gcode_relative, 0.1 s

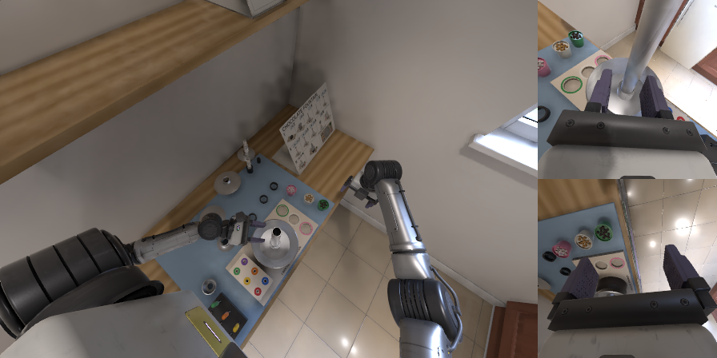R 628 -45 1030, 0 0 -100, 0 -100 0, 94. L 289 145 1010, 56 -77 -32, -81 -59 0, 42. Base. Camera 209 41 1663, 36 30 -88, 64 -77 0

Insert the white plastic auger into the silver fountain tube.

T2 G91 G1 X9.4 Y17.0 Z9.6 A0.6 B0.5 C1.8 S42.1
